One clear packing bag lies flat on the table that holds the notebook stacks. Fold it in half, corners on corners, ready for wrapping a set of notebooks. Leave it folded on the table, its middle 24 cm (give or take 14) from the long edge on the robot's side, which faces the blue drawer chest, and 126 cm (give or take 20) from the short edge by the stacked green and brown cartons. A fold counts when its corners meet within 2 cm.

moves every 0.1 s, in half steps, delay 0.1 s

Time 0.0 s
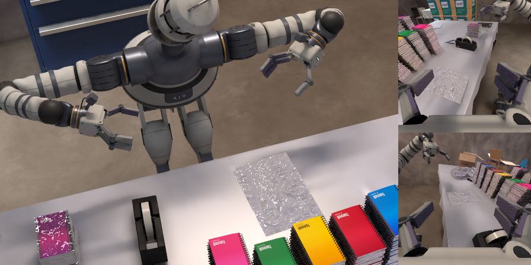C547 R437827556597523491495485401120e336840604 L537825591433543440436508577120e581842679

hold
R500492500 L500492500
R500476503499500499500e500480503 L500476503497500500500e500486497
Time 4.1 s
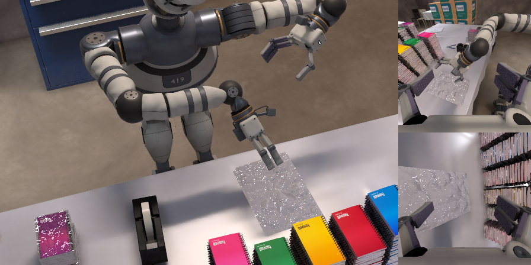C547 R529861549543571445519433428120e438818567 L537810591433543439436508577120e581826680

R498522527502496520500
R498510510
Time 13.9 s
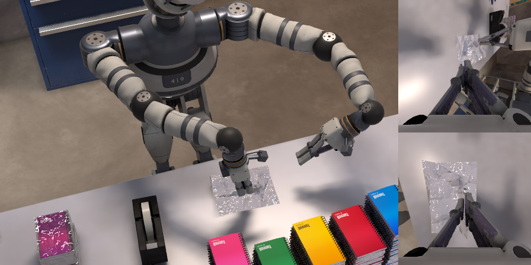C547 R510872538516598509517506402002e445821572 L552865556422560484439421502000e576825629

R495474527514500503500 L500502500
hold
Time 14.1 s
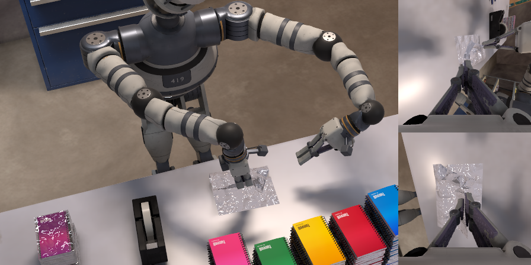C547 R509868541515598513517511402002e446820572 L552865556422560484439421502000e576825629

hold
hold
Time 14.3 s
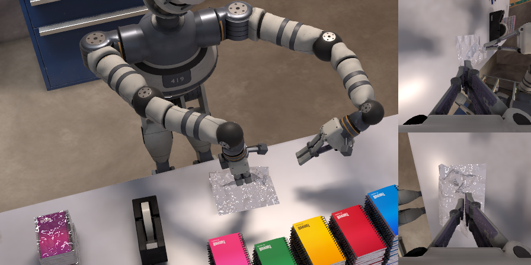C547 R509868541515598515517512402002e446820572 L552865556422560484439421502000e576826629

hold
hold
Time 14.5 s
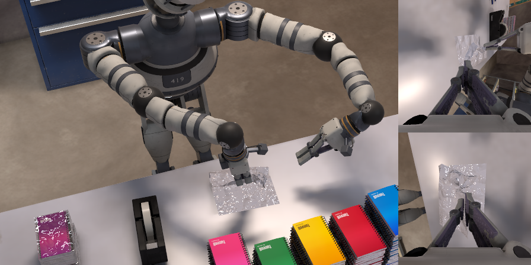C547 R509868541515598515517512402002e446820572 L552865556422560484439421502000e576826629

hold
R500500500
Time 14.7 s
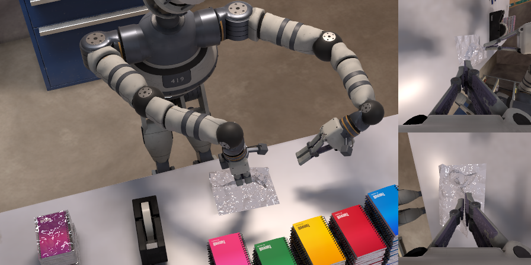C547 R509868541515598515517512402002e446820572 L552865556422560484439421502000e576826629

hold
hold
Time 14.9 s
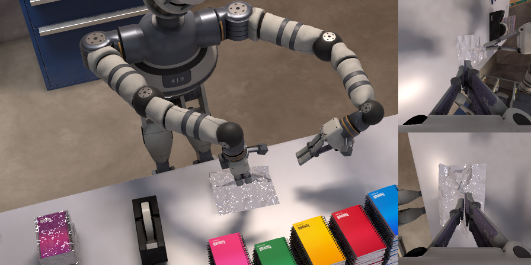C547 R509868541515598515517512402002e446820572 L552865556422560484439421502000e576826629

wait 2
R502512485493500498500
R505522470485500498500
R505530468483500497500
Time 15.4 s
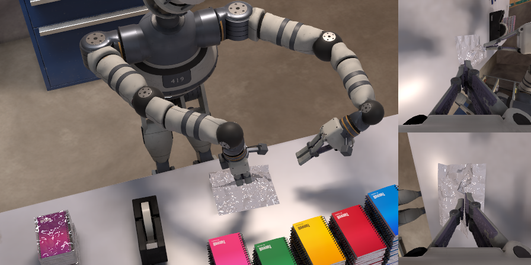C547 R509870540515598512517509402002e446820572 L552865556422560484439421502000e576826629

R505526473486500497500
R504524480
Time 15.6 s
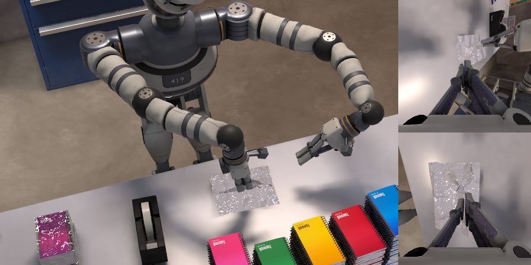C547 R510872537516598507518504402002e445822572 L552865556422560484439421502000e576826629

R502518487
R502512496
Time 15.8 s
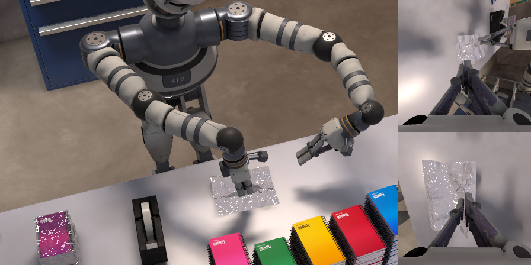C547 R510874535517598505518502402002e446823572 L552865556422560484438421502000e576826629

hold
hold
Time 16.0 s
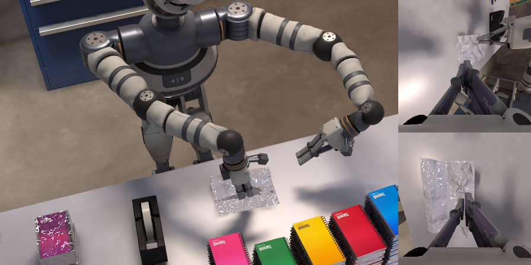C547 R510875535517598505518502402002e446823572 L552865556422560484438421502000e576826629

hold
hold
R504504493494500500500
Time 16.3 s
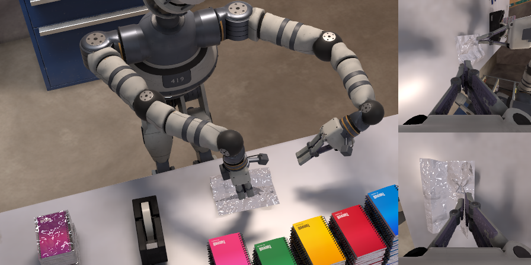C547 R510875535517598505518502402002e446823572 L552865556422560484439421502000e576826629

R507508490492500500522
hold
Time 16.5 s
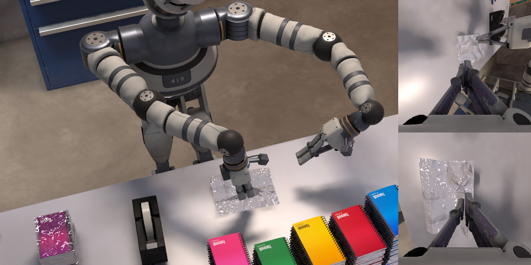C547 R511876534517598502518499402002e447823573 L552865556422560484439421502000e576826629

R503502497
hold
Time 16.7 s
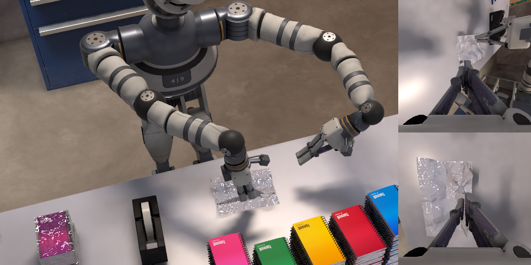C547 R511877534517599501518498402002e447823573 L552865556422560484439421502000e576826629

R501500499
hold
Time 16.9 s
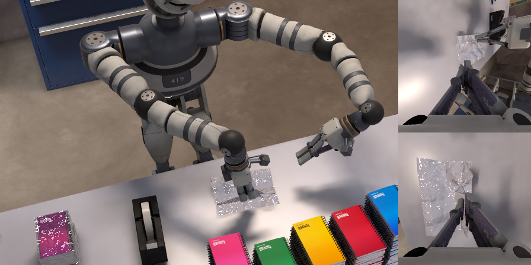C547 R511876534517599501517498402002e447823573 L552865556422560484439421502000e576826629

hold
hold
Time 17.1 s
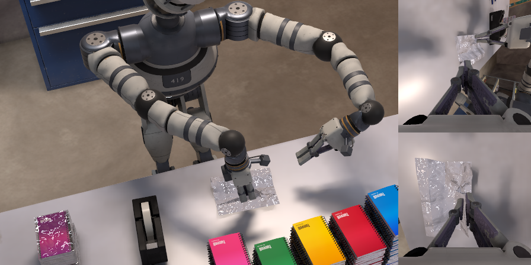C547 R512876533517599501517498402021e447823573 L552865556422560484439421502000e576826629

hold
hold
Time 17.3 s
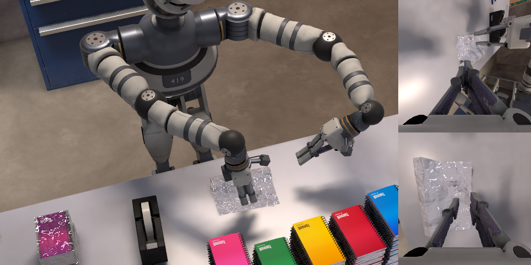C547 R512876533517599501517498402024e447823573 L552865556422560484439421502000e576826629

R499498499499500499511
R502484493489500497500
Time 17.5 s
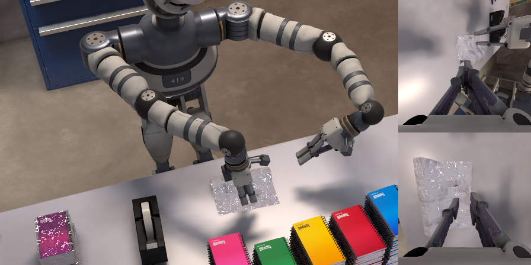C547 R511876533517598501518498402034e447823573 L552865556422560484439421502000e576826629

R500468489477500496526
R500440497466500496500e442478467
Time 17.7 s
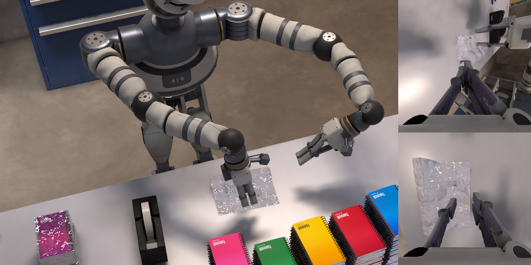C547 R512874532519598494517491402046e443822570 L552865556422560484439421502000e576826629

R497422514462500494539
R494410538459500491500
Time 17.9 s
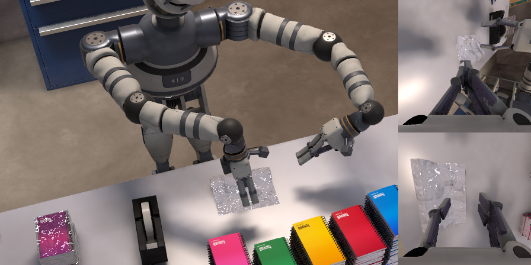C547 R512867533520596481517478404071e437819567 L552865556422560484439421502000e576826629

R491418552462500492500
R494448541476500495500
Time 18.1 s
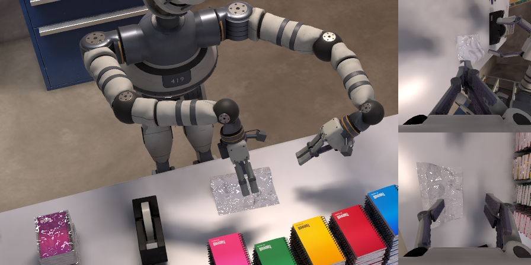C547 R511858538523592468516464408085e431815565 L552865556422560484439421502000e576826629

R498478518
hold
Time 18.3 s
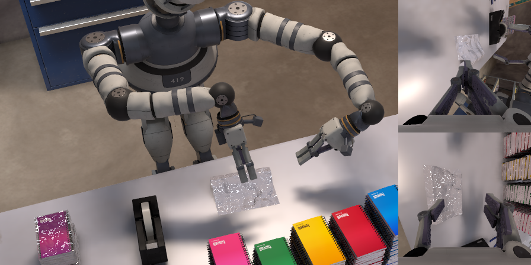C547 R510855540524590464515460410085e429813564 L552865556422560484439421502000e576826629

hold
R499500501
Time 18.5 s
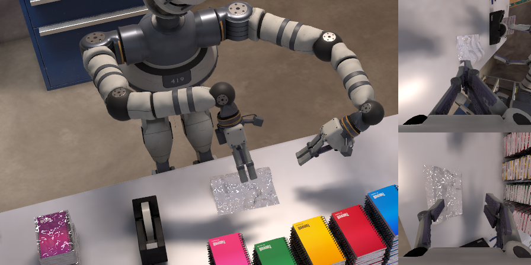C547 R510855540524590464516460410085e430813564 L552865556422560484439421502000e576826629

hold
hold
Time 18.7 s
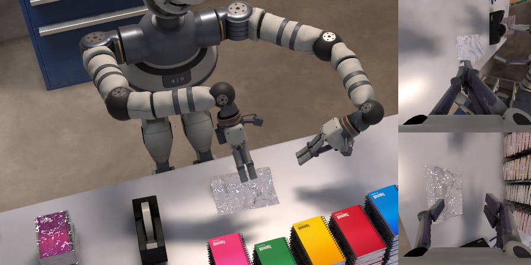C547 R510855540524590465516461409085e430813564 L552865556422560484439421502000e576826629

L470518476504498502500
L437534452508496503500
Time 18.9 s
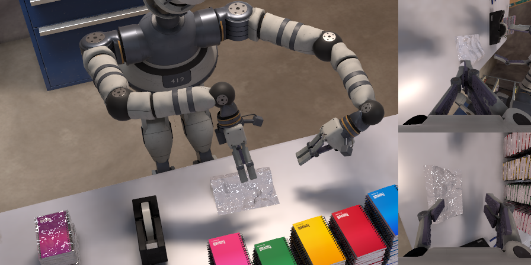C547 R510855541524590465516461409085e430813564 L551866555422560484439421501000e576826628

L413548436511496503500
L415548435511494503500
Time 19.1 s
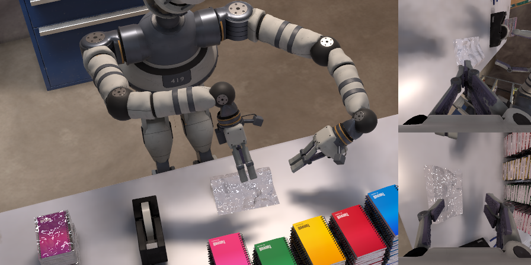C547 R510856540524591465516461409085e430813564 L543870549421560485440420497000e572828622

L415548435511494503500
L419548439510494505500
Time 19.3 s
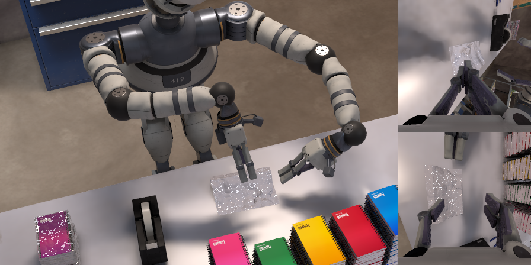C547 R510855541524591465516461409085e430813564 L535875543421559487441420493000e567830616

L439546458e459534462
L467542479501496501500
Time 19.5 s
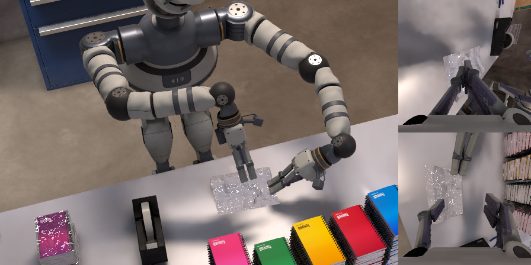C547 R510855540524591465516461409085e430813564 L528879538420559487442419491000e562833611

L489530494
L497520500
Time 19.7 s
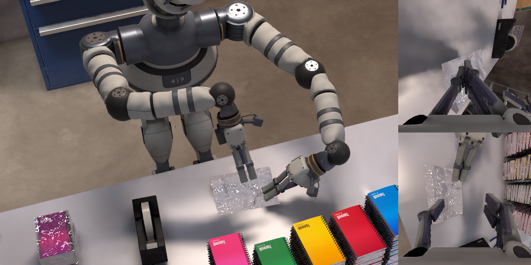C547 R510855540524591465516461409085e430813564 L527882537420559487442419490000e561836610

L503510506
L507506513
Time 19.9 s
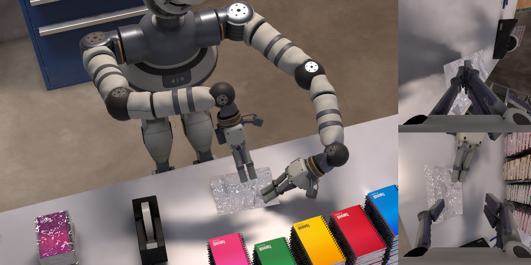C547 R510855540524591465516461409085e430813564 L527884537420559486442419490000e562836611

L509502516
L508500517
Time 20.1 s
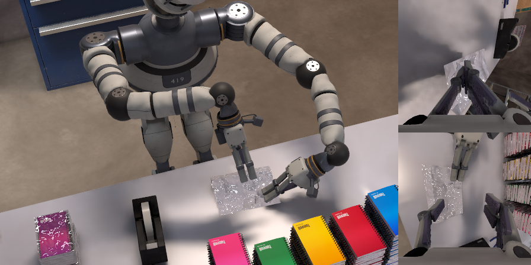C547 R510855540524591465516461409085e430813564 L528884539420559486442419490000e563836612

hold
L503500506
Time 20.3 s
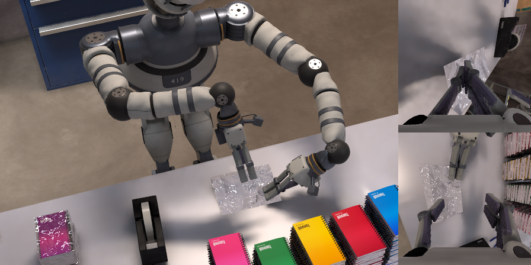C547 R510855540524591465516461409085e430813564 L528884540420559486442419490000e565836614

hold
hold
hold
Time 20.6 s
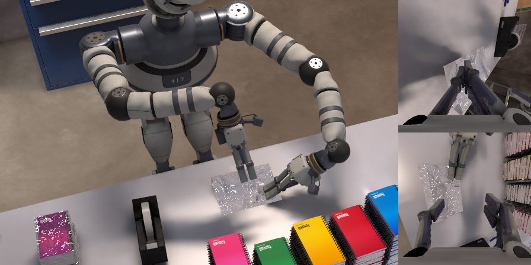C547 R510855540524591465516461409085e430813564 L528884540420559486442419490000e565836614

L500498500
L501496501
L505496509
L509498516
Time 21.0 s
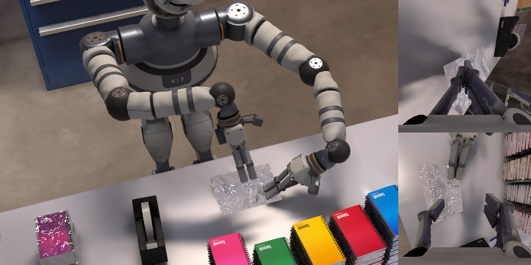C547 R510855540524591465516461409085e430813564 L528883541420559486442419490000e565836615

L512498522
L515498522
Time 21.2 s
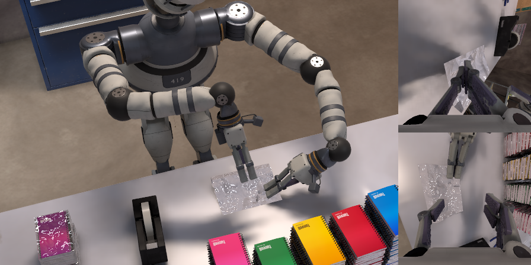C547 R510855540524591465516461409085e430813564 L529883542420559486442419490000e567835617

L525492518
L536482515
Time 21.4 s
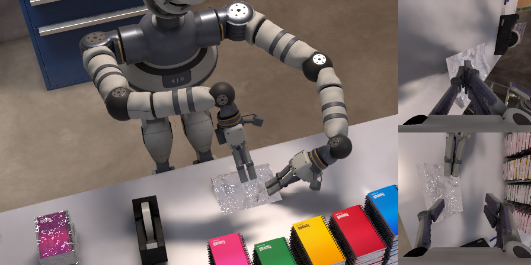C547 R510855540524591465516461409085e430813564 L531883544420559486442419490000e569835619

L557460518
L576444525
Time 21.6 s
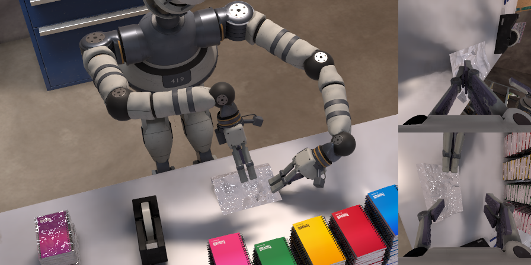C547 R510855540524591465516461409085e430813564 L535881546420559486442419490000e570834620

L589430532
L584434534
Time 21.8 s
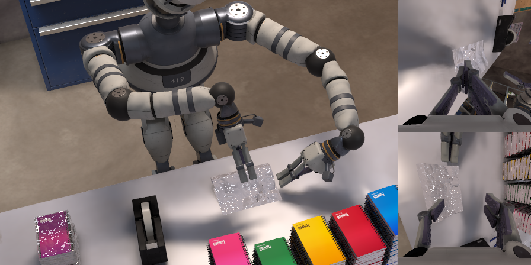C547 R510855540524591465516461409085e430813564 L543875548420559486442419490000e572831622

L556454525
L525480512
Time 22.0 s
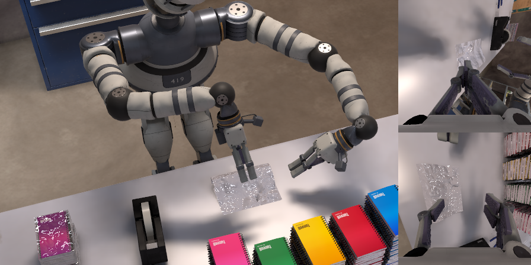C547 R510855540524591465516461409085e430813564 L551869552420559485442419490000e573828623

hold
hold
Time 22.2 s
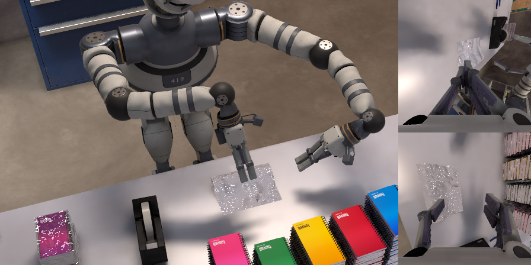C547 R510855540524591465516461409085e430813564 L552868553420559486442419490000e573828623

hold
R480470508 L508468514500500500540
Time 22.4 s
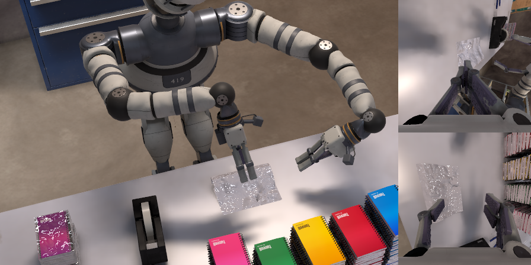C547 R510855540524591465516461409085e430813564 L552867553420559486442419490000e573828623

R458442520 L519434532500500500540
R434424532 L525408550500500500540
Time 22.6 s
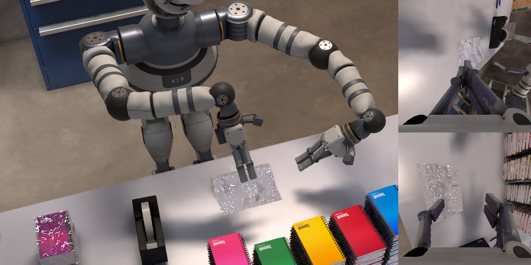C547 R508853541524591465516461409085e426810564 L553864554420559486442419490000e575826626

R426434538 L519416556500500500540
R445458526 L513444540500500500540
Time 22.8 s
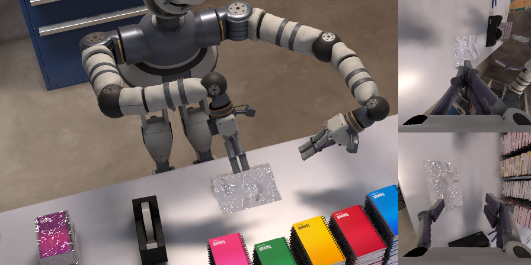C547 R502845545524590464515460410085e420806563 L555855559421559486442419490009e577822632

L505476520501502501540
L501498504501502501540
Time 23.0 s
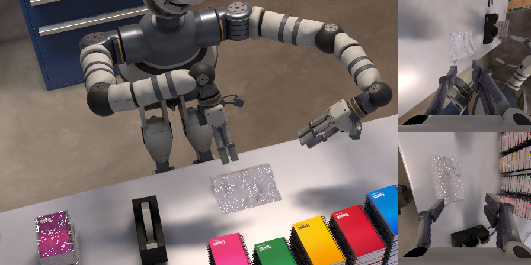C547 R497841547525590464515460410085e417805563 L556850563421559485441420490045e578821634

L500502500501502501532
hold
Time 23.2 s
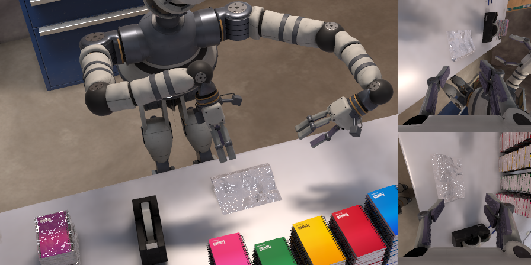C547 R497842547524590465516461409085e417805563 L557851563420559486442419490085e578821634

hold
hold
